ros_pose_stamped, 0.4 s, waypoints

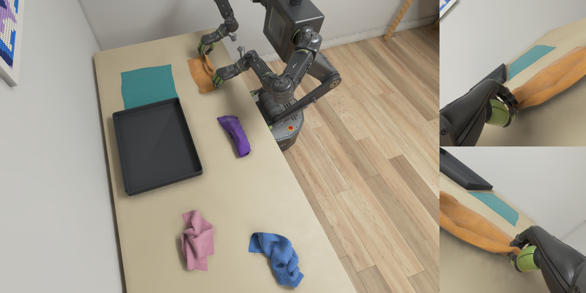R 458 -126 806, 36 5 -93, 93 -1 36, 0, tips 15 46 122, 21 58 125, 4 58 124, -12 54 122, -27 56 109. L 458 114 806, 37 -5 -93, -93 3 -37, 1, tips 16 -44 122, 20 -60 125, 4 -59 124, -13 -56 122, -27 -58 109. Base. Camera 789 1081 1835, -17 -49 -85, -95 33 0
right_pose: {position: {x: 0.4582, y: -0.1257, z: 0.8060}, orientation: {x: 0.695, y: 0.695, z: 0.146, w: 0.112}}
right_gripper: {position: 0.0000}
right_thumb: {thumb_x: 0.0153, thumb_y: 0.0456, thumb_z: 0.1217}
right_index: {index_x: 0.0215, index_y: 0.0580, index_z: 0.1251}
right_middle: {middle_x: 0.0039, middle_y: 0.0577, middle_z: 0.1243}
right_ring: {ring_x: -0.0124, ring_y: 0.0535, ring_z: 0.1217}
right_little: {little_x: -0.0272, little_y: 0.0559, little_z: 0.1091}
left_pose: {position: {x: 0.4584, y: 0.1139, z: 0.8056}, orientation: {x: -0.681, y: 0.707, z: -0.148, w: 0.119}}
left_gripper: {position: 0.0008}
left_thumb: {thumb_x: 0.0158, thumb_y: -0.0437, thumb_z: 0.1215}
left_index: {index_x: 0.0204, index_y: -0.0597, index_z: 0.1249}
left_middle: {middle_x: 0.0044, middle_y: -0.0593, middle_z: 0.1239}
left_ring: {ring_x: -0.0126, ring_y: -0.0565, ring_z: 0.1217}
left_little: {little_x: -0.0271, little_y: -0.0579, little_z: 0.1093}
base: {forward: 0.0000, left: 0.0000, turn_left: 0.000}

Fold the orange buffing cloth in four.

right_pose: {position: {x: 0.4457, y: -0.1255, z: 0.8025}, orientation: {x: 0.695, y: 0.695, z: 0.146, w: 0.112}}
right_thumb: {thumb_x: 0.0167, thumb_y: 0.0561, thumb_z: 0.1174}
right_index: {index_x: 0.0205, index_y: 0.0473, index_z: 0.1211}
right_middle: {middle_x: 0.0042, middle_y: 0.0552, middle_z: 0.1231}
right_ring: {ring_x: -0.0125, ring_y: 0.0541, ring_z: 0.1217}
left_pose: {position: {x: 0.4460, y: 0.1143, z: 0.8014}, orientation: {x: -0.681, y: 0.707, z: -0.148, w: 0.119}}
left_gripper: {position: 0.0000}
left_thumb: {thumb_x: 0.0171, thumb_y: -0.0548, thumb_z: 0.1168}
left_index: {index_x: 0.0201, index_y: -0.0501, index_z: 0.1216}
left_middle: {middle_x: 0.0044, middle_y: -0.0573, middle_z: 0.1230}
left_little: {little_x: -0.0270, little_y: -0.0579, little_z: 0.1093}
base: {forward: 0.0000, left: 0.0002, turn_left: 0.000}
